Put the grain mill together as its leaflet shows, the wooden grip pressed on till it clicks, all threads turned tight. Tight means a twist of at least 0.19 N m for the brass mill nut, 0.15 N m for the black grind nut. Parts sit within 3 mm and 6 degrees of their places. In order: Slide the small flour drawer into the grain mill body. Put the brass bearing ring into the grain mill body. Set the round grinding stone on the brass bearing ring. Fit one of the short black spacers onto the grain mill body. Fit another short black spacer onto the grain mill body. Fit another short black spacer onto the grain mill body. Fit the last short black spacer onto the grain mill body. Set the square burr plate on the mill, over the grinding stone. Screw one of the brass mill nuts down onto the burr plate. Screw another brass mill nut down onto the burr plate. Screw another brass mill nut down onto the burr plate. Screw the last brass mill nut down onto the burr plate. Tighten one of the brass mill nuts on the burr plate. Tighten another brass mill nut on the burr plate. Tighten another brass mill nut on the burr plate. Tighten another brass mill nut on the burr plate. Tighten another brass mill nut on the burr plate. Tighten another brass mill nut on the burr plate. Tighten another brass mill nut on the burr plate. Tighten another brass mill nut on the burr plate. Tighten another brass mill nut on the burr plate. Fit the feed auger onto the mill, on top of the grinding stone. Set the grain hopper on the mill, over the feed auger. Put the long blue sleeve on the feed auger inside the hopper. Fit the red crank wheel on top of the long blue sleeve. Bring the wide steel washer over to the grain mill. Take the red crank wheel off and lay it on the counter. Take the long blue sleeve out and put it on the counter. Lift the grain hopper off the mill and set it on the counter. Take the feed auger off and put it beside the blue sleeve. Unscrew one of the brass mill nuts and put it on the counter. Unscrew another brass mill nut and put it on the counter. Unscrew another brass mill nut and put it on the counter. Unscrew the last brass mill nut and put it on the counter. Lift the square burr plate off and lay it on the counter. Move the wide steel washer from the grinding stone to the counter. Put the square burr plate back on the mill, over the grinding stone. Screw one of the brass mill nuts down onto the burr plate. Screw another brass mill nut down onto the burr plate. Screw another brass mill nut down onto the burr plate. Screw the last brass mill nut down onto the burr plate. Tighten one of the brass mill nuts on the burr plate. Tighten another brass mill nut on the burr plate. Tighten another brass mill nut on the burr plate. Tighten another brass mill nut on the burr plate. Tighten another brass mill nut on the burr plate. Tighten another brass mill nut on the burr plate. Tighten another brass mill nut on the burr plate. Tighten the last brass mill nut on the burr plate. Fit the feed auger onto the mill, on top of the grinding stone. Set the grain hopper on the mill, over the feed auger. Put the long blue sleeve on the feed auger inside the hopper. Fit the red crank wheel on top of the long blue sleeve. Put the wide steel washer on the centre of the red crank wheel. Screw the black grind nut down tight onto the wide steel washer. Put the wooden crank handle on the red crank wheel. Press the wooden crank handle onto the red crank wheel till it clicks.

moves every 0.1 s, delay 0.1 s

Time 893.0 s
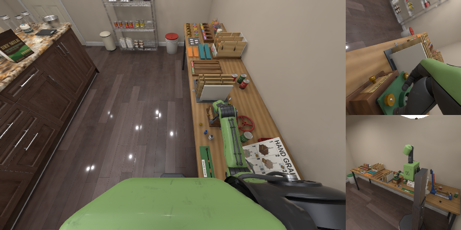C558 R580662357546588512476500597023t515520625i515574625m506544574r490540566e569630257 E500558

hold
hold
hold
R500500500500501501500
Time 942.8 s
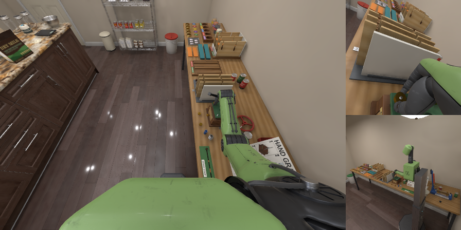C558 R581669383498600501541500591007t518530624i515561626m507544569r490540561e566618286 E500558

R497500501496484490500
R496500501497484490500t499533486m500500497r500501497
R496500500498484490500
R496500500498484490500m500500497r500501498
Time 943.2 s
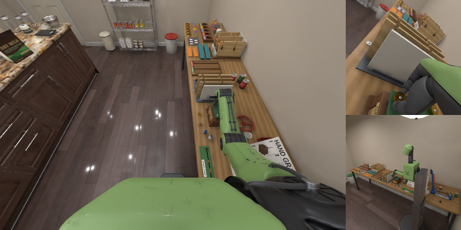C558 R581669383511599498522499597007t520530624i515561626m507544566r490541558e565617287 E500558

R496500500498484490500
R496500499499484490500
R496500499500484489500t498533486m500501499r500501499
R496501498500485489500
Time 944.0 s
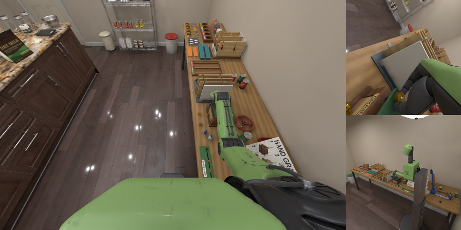C558 R580669383542590511475500597008t516530624i515562626m507545563r490543556e563621282 E500558

R499501498503489491500
R499500498
hold
R500500499500500500500
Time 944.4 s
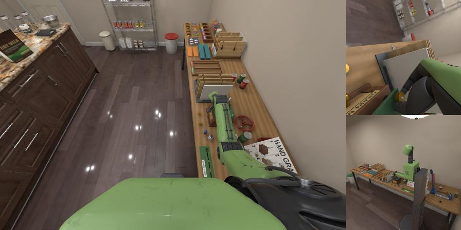C558 R580669383548586518466499594008t515530624i515562626m507545563r490543556e562623279 E500558

hold
Rt500517494i503481493
Rt500499500i500499500
Rt500498500i500501500
Rt500497500i500502500
Rt500497500i500503499
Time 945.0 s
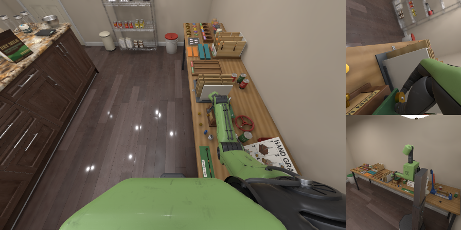C558 R580669382548586518466499594011t515529624i515564626m507545563r490543556e563623279 E500558

Rt500494500i500506499m500500502r500499502
Rt500496500i500506499m500499505r500499505
Ri500503500m499500506r500498507
Rm499500506r500498506
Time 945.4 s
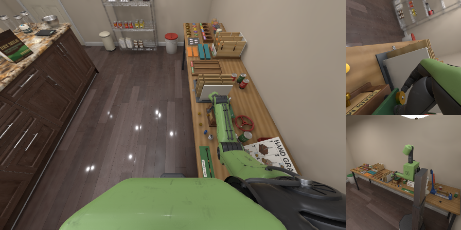C558 R580669382548586518466500594018t515524624i515570625m507544565r490542558e562623279 E500558

Ri500499500m500500506r500499505
R500499501499503502500m500500502
R501499501497508507500m500500502
R502499502497513511500m500500502r500500501
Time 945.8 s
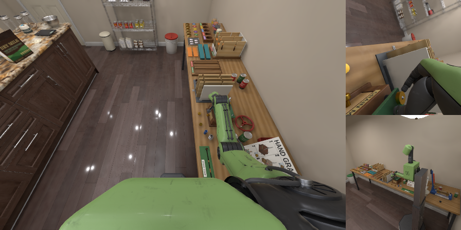C558 R580669383547586517467500594019t515523624i515571625m506544572r490540565e562623280 E500558

R502499502497515512500m500500502
R502498502498515511500
R501499501499515511500
R501499500499515511500
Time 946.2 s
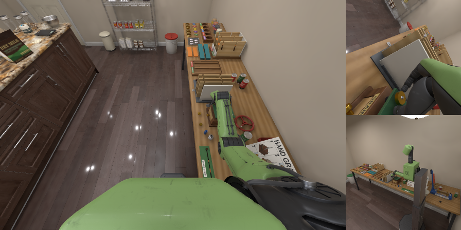C558 R580669383533594504489500599019t515523624i515570625m506544574r490540566e563619285 E500558

R502500500500515511500
R502499501501515510500
R502500501501515510500
R502499500501516510500
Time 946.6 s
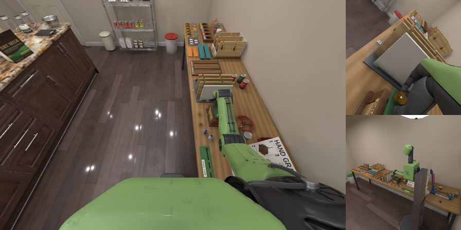C558 R581669383518598498511500599019t515523624i515570625m506544574r490540566e564617287 E500558

R502499499502516510500
R502499499503516510500
R502500499504515510500
R502500499504515509500
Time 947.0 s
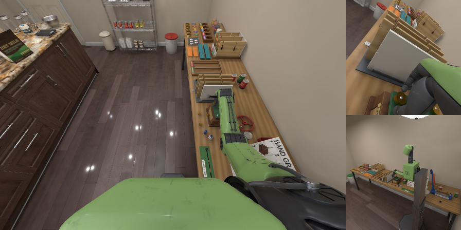C558 R581669383505600498531500595019t515523624i515570625m506544574r490540566e565617287 E500558

R502500499505515509500
R502500499504512508500
R501500500502506504500
hold
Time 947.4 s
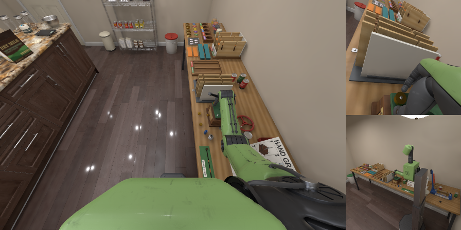C558 R581669383492600505550500586019t515523624i515570625m506544574r490540566e566618285 E500558

R499500500
hold
Rt500505500i500495500
hold
Ri500495500
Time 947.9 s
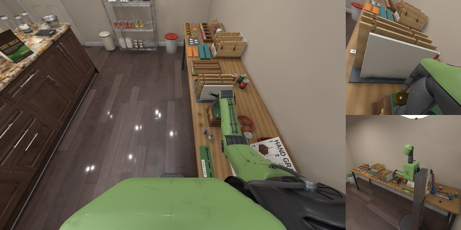C558 R581669383491599505551500586018t515524624i515570625m506544574r490540566e566618285 E500558

Rt500504500i500495500
Rt500504500i500495500
Rt500504500i500499500
Rt501510497i502488496m500500499r500500499
Rt502522492i504476491m500500497r500500497
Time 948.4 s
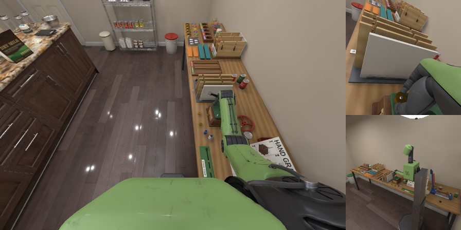C558 R581669383491599505551500586009t515530625i515564626m506544574r490540566e566618285 E500558

Rt503532486i506468485
Rm500500497r500500497
R499499500499497498500t503532486i506468485m500500497r500500497
R499499501497491494500m500500497
R498500501496486491500m500500497r500500497
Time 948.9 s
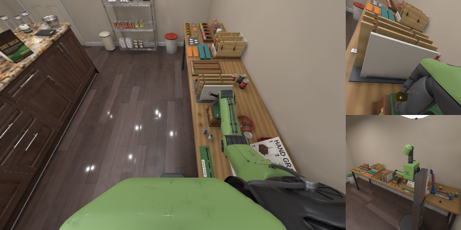C558 R581669383493600504549500587007t515531624i516563625m507544569r490540561e566618285 E500558

R497500501496484490500
R497500501496484490500m500500497r500501497
R498500501496485490500
R497500500497485490500t504531486m500500497r500501498
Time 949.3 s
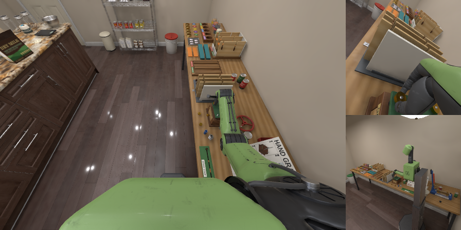C558 R581669383507600498528500596007t515531624i516563625m507544566r490541558e565617287 E500558

R497500500498484490500
R497500500499484490500
R497500499499484490500m500501498r500501499
R497500499499485489500
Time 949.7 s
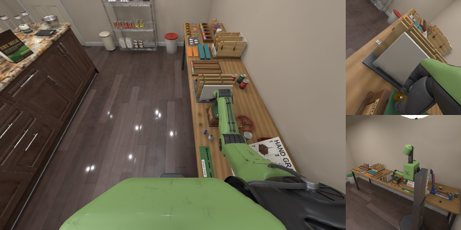C558 R580669383522597499505500600007t516531624i516563625m507544564r490541557e564618286 E500558

R497501499500485489500
R497501499501485489500
R497501498502485489500
R497501498502485488500
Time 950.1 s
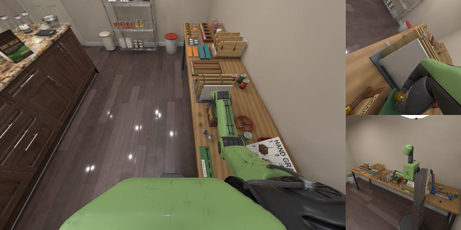C558 R580669383539592508480500598008t516531624i516563625m507545562r490542556e563621283 E500558

R498501498503486488500
R498501498503489491500
R499500499501495495500
R499500499
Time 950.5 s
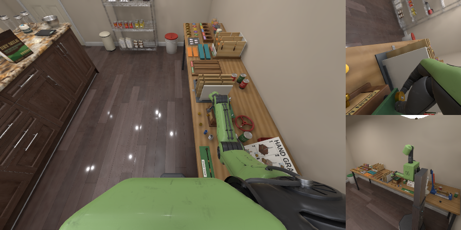C558 R580669383548586518466500594007t516532624i516563625m507545562r490542556e563623280 E500558

hold
R499500499500500500500
Rt501516495i502482494
Rt500499500i500499500
Rt500498500i500501500
Rt501498500i501502500
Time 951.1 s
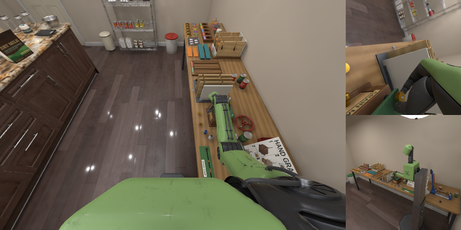C558 R580669382548586518465500594011t516529624i515565626m507545562r490542556e562623279 E500558

Rt501497500i501503500
Rt500494500i500505500m500499503r500499502
Rt499495500m500499506r500499505
Ri499502499r500498507
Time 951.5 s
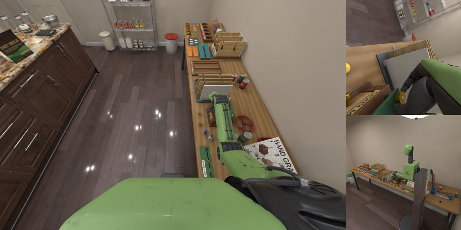C558 R580669382548586518466500594016t516525624i516569626m507545564r490542557e562623279 E500558

Rm500500506
Rm499500506r500499505
R501499501499503503500m500500502r500500503
R501499501498509507500m500500502
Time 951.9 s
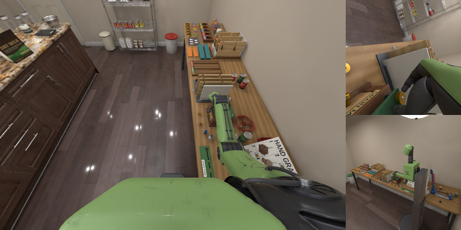C558 R580669382548586517466500594018t515524624i515570625m506544572r490540564e562623279 E500558

R501499502497513511500m500500502
R501500502497514512500
R502499502498515511500
R502499501499515511500m500500501
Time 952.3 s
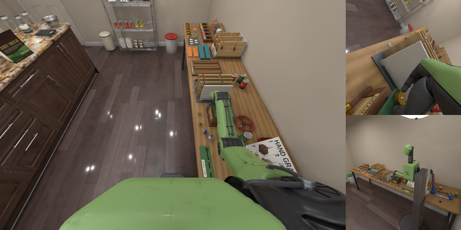C558 R580669383535594505486500599018t515524624i515570625m506544573r490540565e563620284 E500558

R502498501500515511500
R502499500500515511500
R502499500500516511500
R502500501501516511500
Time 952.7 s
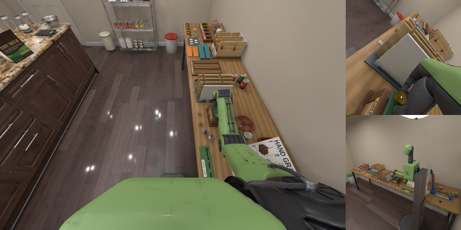C558 R580669383522598499506500600018t515524624i515570625m506544574r490540565e564618286 E500558

R502500500502515510500
R502500499502515510500
R502499499503515510500
R502500500503515510500
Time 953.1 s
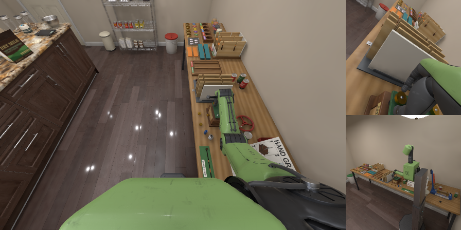C558 R581669383506600498529500596018t515524624i515570625m506544574r490540565e565617287 E500558

R502500499504515510500
R502500499505516510500
R502500499504512507500
hold
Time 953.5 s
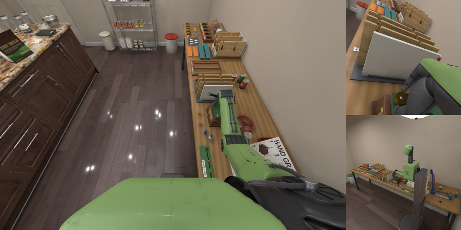C558 R581669383492600504549500587018t515524624i515570625m506544574r490540565e566618285 E500558

R500500500501501501500
hold
R499500500500500500500
R500499500t500504500i500497500
hold
